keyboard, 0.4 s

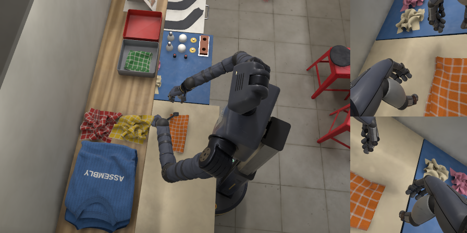R 37 1706 839, 15 98 -14, -95 18 24, 42, tips 15 18 124, 21 75 125, 4 75 125, -12 76 122, -28 78 109. L -61 1708 669, 18 98 -9, 56 -18 -81, 41, tips 15 -19 124, 21 -75 125, 4 -75 126, -12 -76 122, -28 -77 109. Base. Camera 1784, 1 92 39, 100 -1 0

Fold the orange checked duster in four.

R> d11 f1 s33 e10 j2 L> d5 s2 i2 e10
